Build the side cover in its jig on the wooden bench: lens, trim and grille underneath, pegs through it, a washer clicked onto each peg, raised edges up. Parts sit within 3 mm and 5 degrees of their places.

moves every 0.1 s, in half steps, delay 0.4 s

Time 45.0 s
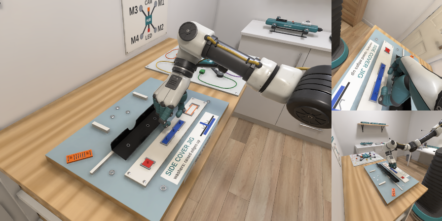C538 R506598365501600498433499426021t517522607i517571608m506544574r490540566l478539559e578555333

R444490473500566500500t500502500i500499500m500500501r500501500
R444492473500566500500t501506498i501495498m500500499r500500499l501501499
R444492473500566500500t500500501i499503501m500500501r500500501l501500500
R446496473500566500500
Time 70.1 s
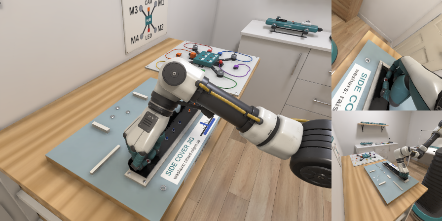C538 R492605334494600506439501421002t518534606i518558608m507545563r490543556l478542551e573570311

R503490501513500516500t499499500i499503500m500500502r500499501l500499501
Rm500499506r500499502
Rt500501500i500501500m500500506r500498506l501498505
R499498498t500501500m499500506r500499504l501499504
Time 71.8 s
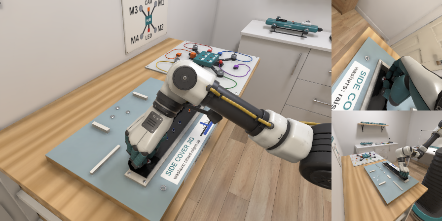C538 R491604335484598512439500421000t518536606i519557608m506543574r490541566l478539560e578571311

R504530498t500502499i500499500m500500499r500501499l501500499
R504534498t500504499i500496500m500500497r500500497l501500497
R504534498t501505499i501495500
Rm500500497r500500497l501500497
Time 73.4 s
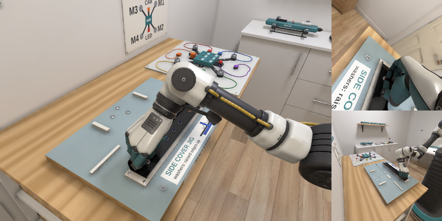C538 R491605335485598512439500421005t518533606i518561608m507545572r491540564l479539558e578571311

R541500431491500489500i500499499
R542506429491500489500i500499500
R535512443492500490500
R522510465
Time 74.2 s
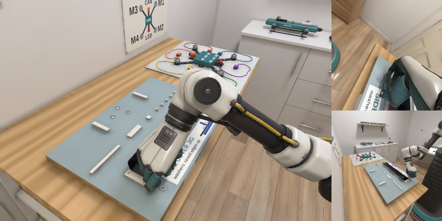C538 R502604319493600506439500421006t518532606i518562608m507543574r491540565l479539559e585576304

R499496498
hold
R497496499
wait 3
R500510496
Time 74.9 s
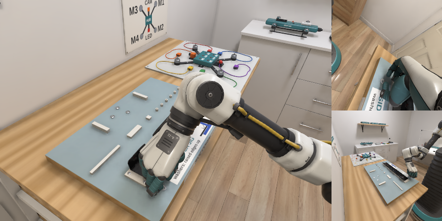C538 R502604319493600505439500421006t518532606i518562608m507543574r491540565l479539559e585576303

R498520496
R499524498499500498500
R499518498
hold
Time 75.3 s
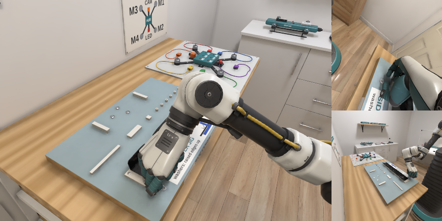C538 R502605319493600505439500421006t518532606i518562608m507543574r491540565l479539559e585576303

R501502497
hold
hold
hold
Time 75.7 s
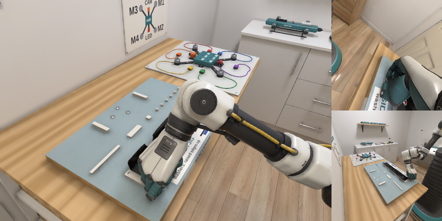C538 R502609318494600505439500421006t518532606i518562608m507543574r491540565l479539559e585577302

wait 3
Rt500505500i501495500
hold
Ri500495500
Rt500498500i500499500
Rt500500498i500497498m500500499
Rt501503497i501496497m500500497r500500497l500500497
Rt501505497i501495497l501500497
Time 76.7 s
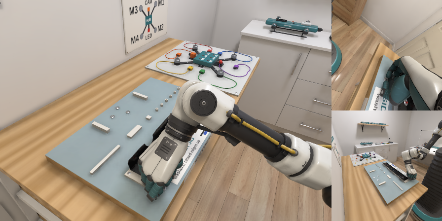C538 R502609318494600505439500421001t518535607i519559608m507543574r491540565l479539559e585577302

Rm500500497r500500497
R502488510t500506498i501494498m500500497r500500497l501501498
R503472533m500500497l500500498
R503460566m500500497r500500497l500500498
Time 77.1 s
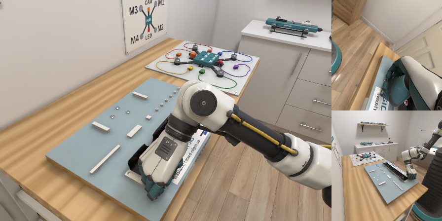C538 R502609319494600505439500421002t518534606i519558607m507543572r491540564l478539557e585577302

R504460594t500507497i501494497m500500497r499500497l500500498
R504470611
R505480619m500500497r500501498l500501498
R505488608
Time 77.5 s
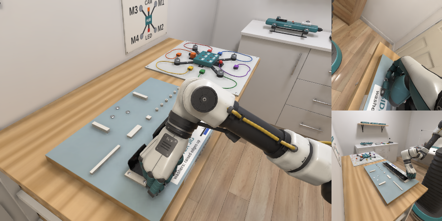C538 R502606323494600505439500421001t518534607i519557608m507543568r491540560l479540555e586574309

R504496589
R504500557m500501498r499501499l500501499
hold
R502496504
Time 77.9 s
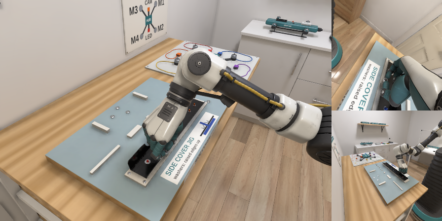C538 R503601345494600505439500421001t517534607i519557608m507544565r490540557l479540552e584564324

R501496497m500501500r500502499
hold
R501498497
R504504494
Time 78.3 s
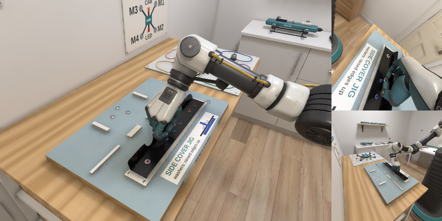C538 R503602355494600505439500421002t517534607i519557608m507544563r490541556l478542551e581561327

R507510491
R506512493
R503508497
R501506497
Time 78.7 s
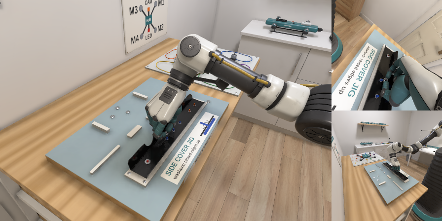C538 R503602355494600505439500421002t517534607i519557608m507545563r490543556l478542551e582561327

R501504497
R501502497
hold
hold
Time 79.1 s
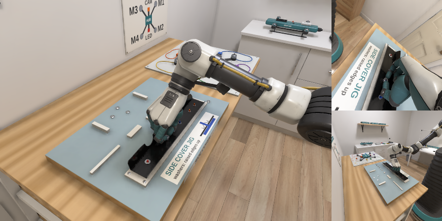C538 R504605355494600505439500421002t517534607i519557608m507545563r490543556l478542551e582562327

R501496497t501505497i501495497
R501494497503500503500t500502499i500498499
R500492500509500511500t500499500i500501500
R501490502515500520500t500497500i500503500
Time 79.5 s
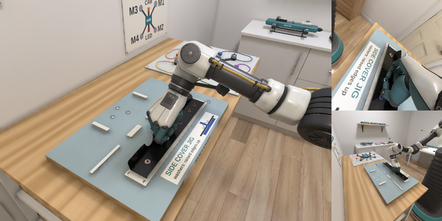C538 R504605355494600505439500421002t517534607i519557608m507545563r490543556l478542551e582562326

R501490502513500516500
Rt500499500i500503500m500499504r500499504l501498502
Rt500501500m500498507l501497503
Rm500498507r500498507l500499505
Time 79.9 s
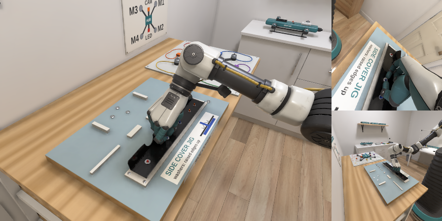C538 R504605355487599510439500421004t517533606i518558608m507545563r490543556l478542551e587562327

Rm499500506l500499504
Rt500501499i500499499m499500505r500499505l500500505
Rt500504498i500496498m500500502r500500502l501500502
Rt500501500i500499500m500500502r500500502l501500502
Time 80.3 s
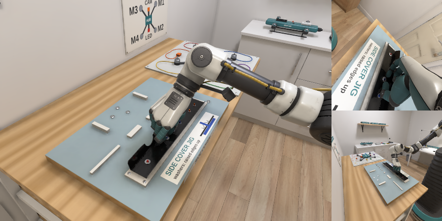C538 R503604356484598513439501421005t517532607i518561608m507543569r490541561l479539554e589562327

R499498498t500502499i500498499m500501500r499500500l501500500
Rt501504499i501496499m500500497r500500497l500501498
Rt500502501i500498501m500500501r500500501l500500501
R501500497t500499501i500500501m500500501r500500501l500500501
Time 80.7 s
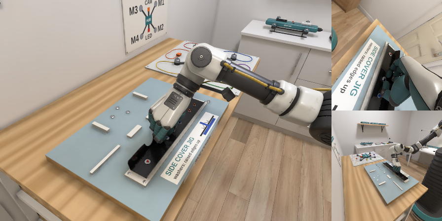C538 R503604356484598513439501421001t518535605i518559607m506543573r490540565l479539559e589562327

R501506497t499500501i499500501m500500502r500500502l500500502
R501512497t500500499i500498499
R502518499t500503498i500496498m500500498r500500498l501500498
R504526498t501504498i501495498m500500497r500500497
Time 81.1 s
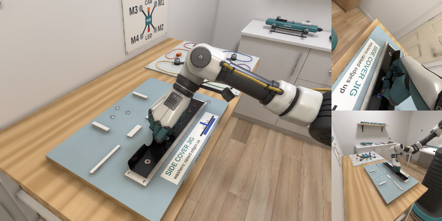C538 R503604356484598513439501421000t518537606i519557608m506543574r490540565l479539559e589562327

R504532500499500498500m500500497r500500497l501500497
R504532498i500497501m500500497r500500497l501500497
Rm500500497r500500497
Ri500498502m500500497r500500497l500500498
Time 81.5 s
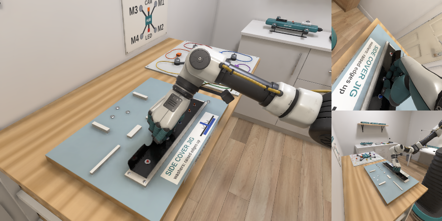C538 R503606355484598513439500421000t517539603i519554604m506543572r490540564l479539558e588563326

Rm500500497r500500497l500500498
hold
R506528498m500500498r500500498l500500498
R506514498t501501502i500500503m500500501r500500501l500500501
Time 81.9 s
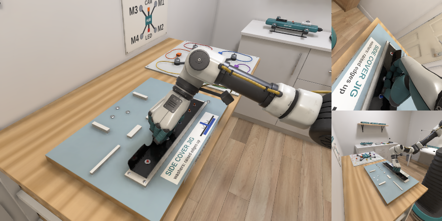C538 R503606355483598513439500421000t517538602i520554603m506543568r490540560l479539555e587563326

R506500498t500497503i499504504m500499503r500500502l501499502
R504494498t500494503i498507504m500500507r500500506l500500505
R504488498t500493503i498507504l500500504
R501482497i498507504
R498474494i499505502m500500502r500500502l500500502
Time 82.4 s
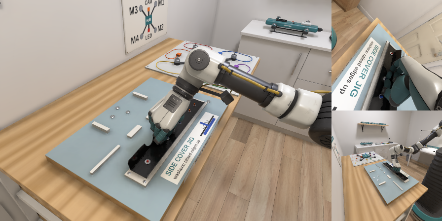C538 R503606355484598513439500421000t517538603i520554604m506543567r490540559l479539554e588563326

R485464491500502500500i500501500m500500502
R467458483499508498500t500501500i500499499
R437460474497516497500
R414468464497526497500
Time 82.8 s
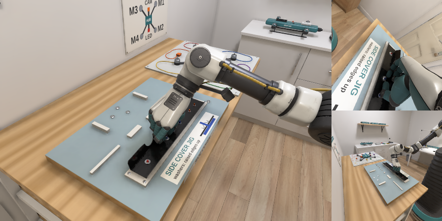C538 R503604356485598512439500421006t517532606i518562609m507543573r490540564l479539558e588562327

R401478458496532495500i500499500
R398484457496536495500
R399490459494538496500
R400496461494538496500
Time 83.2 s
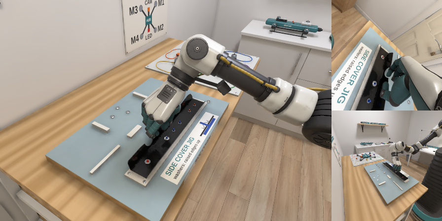C538 R495597352487598512434500425006t517532606i518563608m507543574r490540565l478539559e578564323

R402502460494536496500
R403504460497532497500
R419506466497524499500
R440504475498516501500
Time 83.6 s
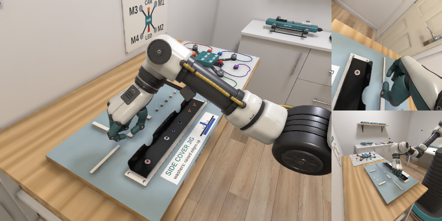C538 R475595344493599510417500444005t517533606i518562608m507543574r490540565l478539559e558564310

R468502485500510500500
hold
hold
hold
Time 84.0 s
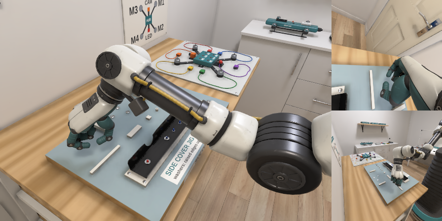C538 R457596337497600508408500461005t517533606i518562608m507543574r490540565l478539559e544558302

hold
B500498501
B500492502
B500483505
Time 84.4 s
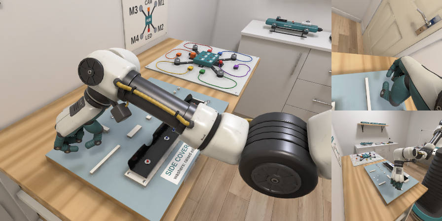C538 R454596336498600508407501464005t517533606i518562608m507543574r490540565l478539559e543558300

B500474508
B500466510
B500459512
B500453514
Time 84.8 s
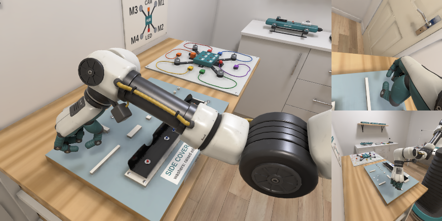C538 R454596337498600508407501464005t517533606i518562608m507543574r490540565l478539559e544558303

B500450516
B500446517
B500445517
B500445516
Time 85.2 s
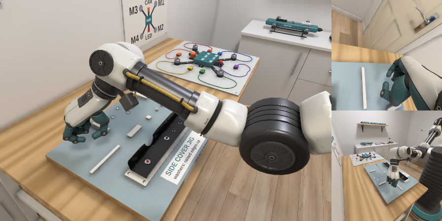C538 R457596347497600508408501461005t517533606i518562608m507543574r490540565l478539559e547558317

B500447516
B500450515
B500454514
B500460512
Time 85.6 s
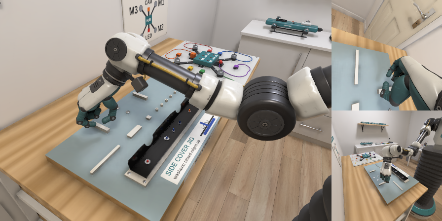C538 R460597362497600508410500456005t517533606i518562608m507543574r490540565l478539559e551558337

B500467510
B500475507
B500484505
B500493503
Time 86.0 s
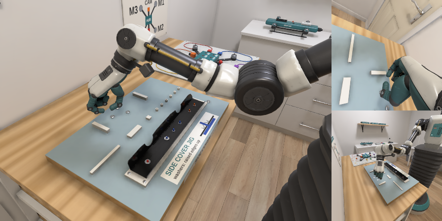C538 R461597376496600508412500453005t517533606i518562608m507543574r490540565l478539559e554558353

hold
hold
hold
hold
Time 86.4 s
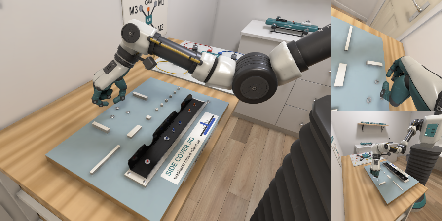C538 R462597383496600507413500451005t517533606i518562608m507543574r490540565l478539559e554558359

hold
hold
hold
hold
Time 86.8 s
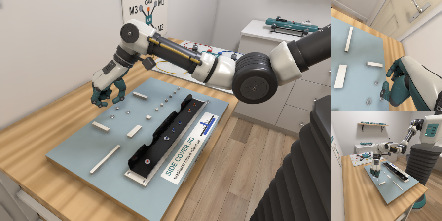C538 R462596381496600508413501451005t517533606i518562608m507543574r490540565l478539559e555558360

R501512496
R501528496
R501538494
R499530494
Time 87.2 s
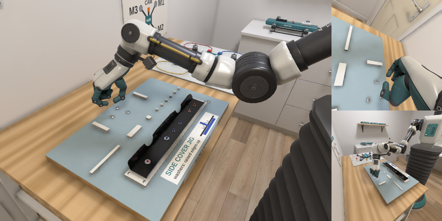C538 R462597382496600508413501451005t517533606i518562608m507543574r490540565l478539559e555558360

R501518496
hold
hold
hold
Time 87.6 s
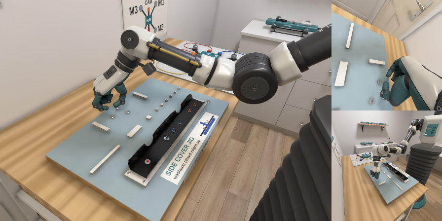C538 R462602381496600507413501451005t517533606i518562608m507543574r490540565l478539559e555558359

hold
hold
hold
hold
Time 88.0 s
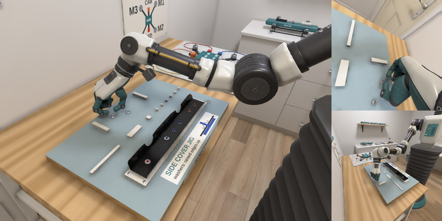C538 R462604381496600508413501451005t517533606i518562608m507543574r490540565l478539559e555559359

R501508498
R502520500
R501524498
R500516498
R501506498
R501500498
hold
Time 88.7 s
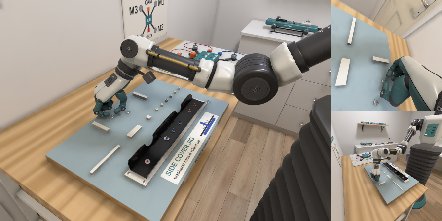C538 R462608382496600508413501451005t517533606i518562608m507543574r490540565l478539559e555559359

hold
Rt500504500i501495500
R501498498
Ri500495500
Rt500498499i500499499
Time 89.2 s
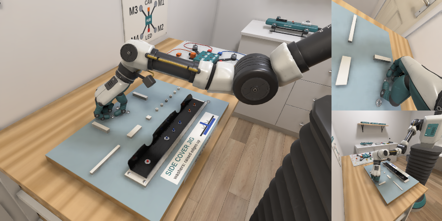C538 R462609381496600508413501451005t517533606i518562608m507543574r490540565l478539559e555559359

Rt500501498i500497498m500500499r500501500
Rt501504497i501495497m500500497r500500498l501501498
Rt501506497r500500497
Rm500500497l501501497
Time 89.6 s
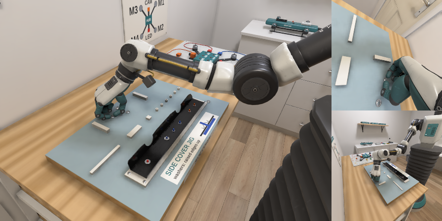C538 R461609381496600508413500451001t517534607i518558608m507543574r490540565l478539559e555559359

R503482497500498500500i501494497m500500497r500500497
R507454496m500500497r500500497l500500498
R526432489500492500500m500500497r500500497l500500498
R558430477500484500500
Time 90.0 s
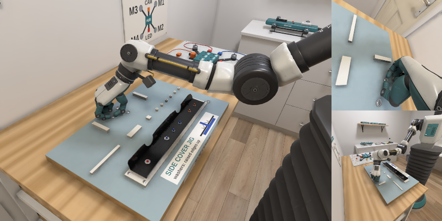C538 R462609381496600508413500451001t518534606i518558608m507543571r490540563l479540557e555559359

R588446464500478500500m500500497r500501497l500501498
R605464458500474500500
R611484456500472498500m500500497l500501498
R613496456500470498500m500501498r499501499l500501498
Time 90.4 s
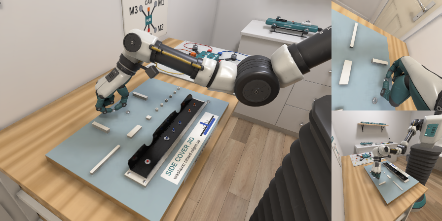C538 R467599380496600507416500446001t518534606i518558608m507543568r491540560l479540554e559562359

R611506456498470499500
R609514457498472499500
R597522460500478498500m500501499r500501499
R573530470500486498500
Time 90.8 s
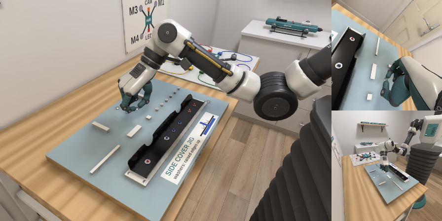C538 R488595372494600507427500432002t518534606i518558608m507544564r490541557l478542552e575572358

R542528479500492498500
R516516490
hold
hold
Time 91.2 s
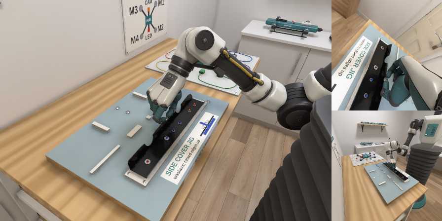C538 R506599365493600506438501422002t518534606i518558608m507545563r490542556l478542551e591578358

hold
hold
hold
R505504497
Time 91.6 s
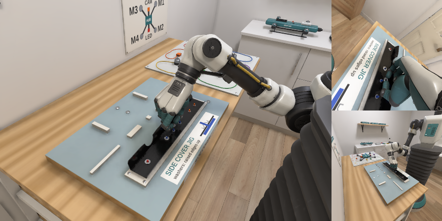C538 R508601364494600506439501421002t518534606i518558608m507545563r490542556l478542551e593579357

R507512496498500500500
R505514495
R503510497
R501506498
R500504498
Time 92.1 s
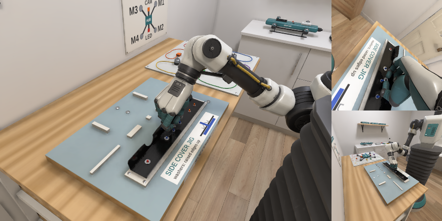C538 R509603363494600505439500421002t518534606i518558608m507545563r490542556l478542551e594579357

hold
R501500498
hold
hold
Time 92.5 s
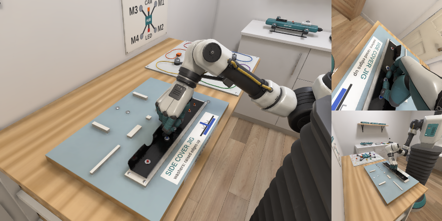C538 R509605363494600505439500421002t518534606i518558608m507545563r490542556l478542551e595579357

Rt500504498i501495498r500501500
R501494498502500501500t500501499i500498499
R500492500509500510500t500499500i500501500r500499500
R499490502515500519500t500498500i500502500r500499500
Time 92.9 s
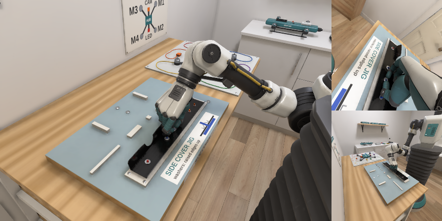C538 R509605363494600505439500421002t518534606i518558608m507545563r490542556l478542551e595580357

R499492502512500516500
Ri500502500m500499505r500498502l500500502
Rt500500501m500498507r500499506l501498505
Rm500498507l500499503
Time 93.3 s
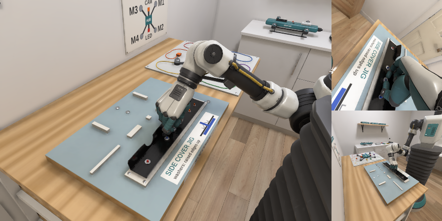C538 R509604364488599510439500421003t518534606i518559608m507545563r490542556l478542551e597580355

Rm500500506r500500503l500498505
Rr500500502
Rr500500502l501499503
Rm499500501r500500502
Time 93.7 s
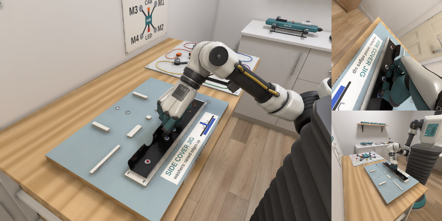C538 R509604364485598512439500421004t517533607i518561608m507543570r490540561l479541555e598581354

R499498496r500500502l500500501
Rm500500501r500500502l500500501
R500498498
hold
hold
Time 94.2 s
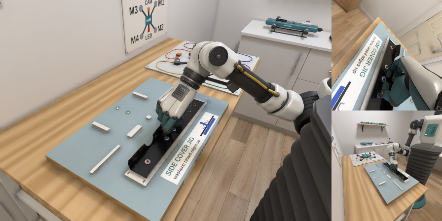C538 R509604364485598512439500421004t518533607i518561608m506543573r490540564l479539559e598581354

Rt500501499i500499499
Rt500504498i500496498m500500499r500500499l500500499
R501498498t500501500i500499500m499500500r499500500l501500500
R501500498t500502499i500498499m500500499r500500499l500500499
Rt501504499i501496499m500500497r500500497l500500497
